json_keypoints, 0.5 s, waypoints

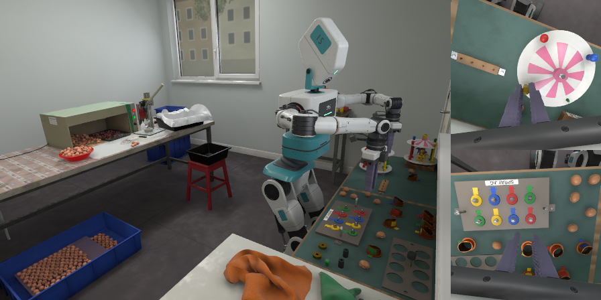R 440 -231 912, 0 0 -100, 8 100 0, 26. L 380 288 911, 0 0 -100, -57 82 0, 14. Base. Camera 705 -1366 1448, -65 69 -33, 74 67 -4
{"right": {"points": [439.7, -230.8, 1032.3, 437.9, -253.4, 912.3, 441.5, -208.1, 912.3]}, "left": {"points": [379.7, 287.5, 1031.2, 370.1, 301.8, 911.2, 389.4, 273.9, 911.2]}, "base": [0.0, 0.0, 0.000]}

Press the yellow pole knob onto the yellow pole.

{"right": {"points": [439.7, -231.0, 1032.2, 437.9, -253.6, 912.2, 441.5, -208.3, 912.3]}, "left": {"points": [379.0, 287.5, 1021.6, 373.1, 295.8, 901.6, 384.5, 279.4, 901.6]}}
